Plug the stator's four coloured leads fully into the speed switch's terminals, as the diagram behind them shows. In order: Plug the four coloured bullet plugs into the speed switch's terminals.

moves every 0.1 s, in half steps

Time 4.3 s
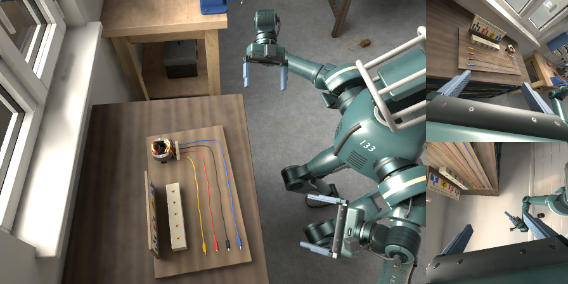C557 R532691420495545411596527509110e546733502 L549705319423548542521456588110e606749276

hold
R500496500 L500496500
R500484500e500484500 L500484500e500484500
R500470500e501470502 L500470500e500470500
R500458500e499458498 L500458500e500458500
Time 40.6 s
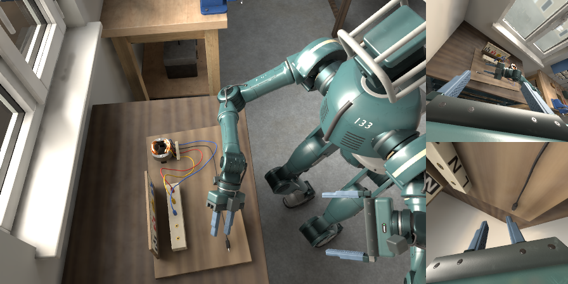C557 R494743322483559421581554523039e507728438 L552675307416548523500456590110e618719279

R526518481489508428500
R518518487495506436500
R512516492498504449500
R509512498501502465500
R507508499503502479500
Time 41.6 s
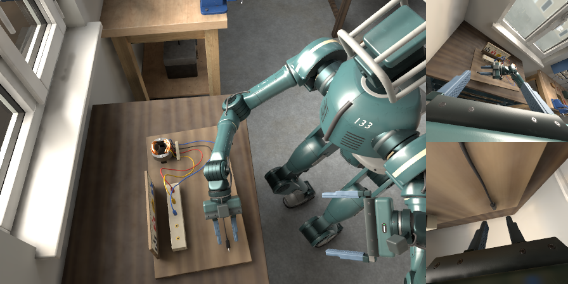C557 R499749318513557419599500516039e510733434 L552675307416548523500457590110e618719279

R498518501500500500487
R498536501
R498540501
R500532500
R501522502
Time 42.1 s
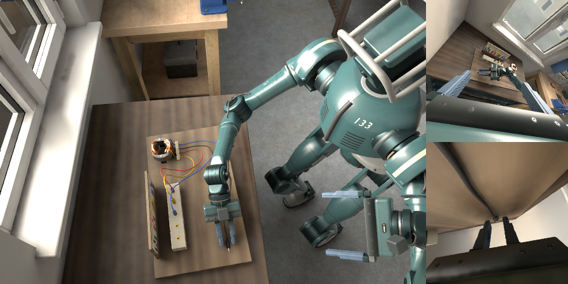C557 R498757319513557419599500516026e512737435 L552675307416548523500456590110e618719279

R500512500
R500506500
hold
hold
R500506500502500499474
hold
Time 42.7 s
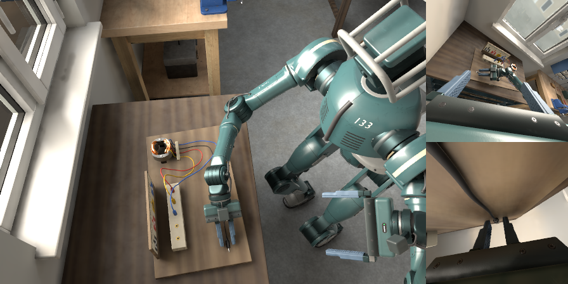C557 R498757319513557419599500516026e512737435 L552675307416548523500457590110e618719279

hold
hold
R501506502
hold
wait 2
R498492501502500512500
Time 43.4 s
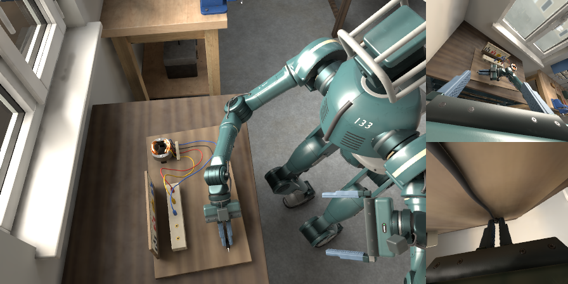C557 R498757319513556418599500515010e512737435 L552675307416548523500457590110e618719279

R497480503501498526500
R487464503498496544500
R481458506500494558500
R475456508506492569500
R468458512514490575500
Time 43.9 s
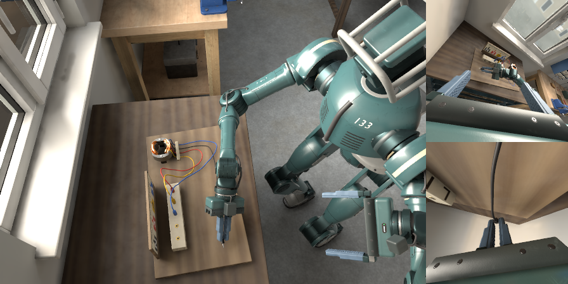C557 R494747320487559420585548521010e508731437 L552675307416548523500456590110e618719279

R462462514524490574500
R459468517531490571500
R456474519537488565500
R452478520543486563500
R450484522551484556500
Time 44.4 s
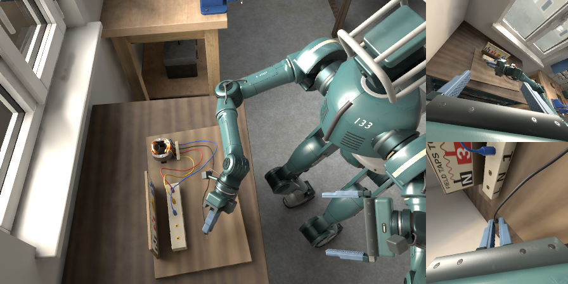C557 R482740325455565438538576552010e504715434 L552675307416548523500457590110e618719279

R450488522556484550500
R447494524562482542500
R447500521567480535500
R449504520570476527500
R452508517570474517500
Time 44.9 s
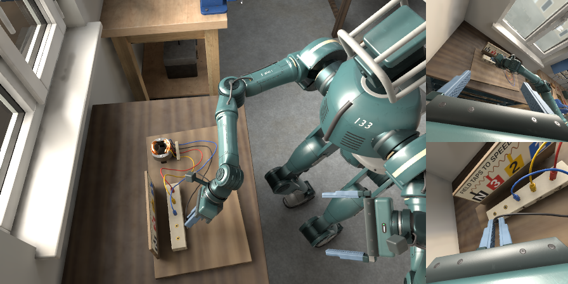C557 R468739331441575471502538593010e506700423 L552675307416548523499457590110e618719279

R458512515562474508500
R465514509552476503500
R475512505538482499500
R484510503526488496500
R488508502513494500500
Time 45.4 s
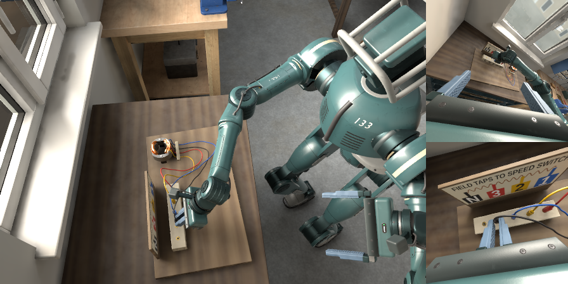C557 R460742333443582490486502599010e513696410 L552675307416548523499457590110e618719279

R493506501
R496504498500498500500
hold
hold
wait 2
R500506500
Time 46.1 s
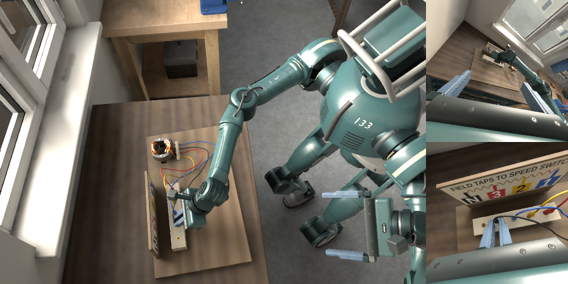C557 R459743333443582491484500599010e514697409 L552675307416548523500456590110e618719279

R500514500
R499514498
R499510498
R502508499
R501508502
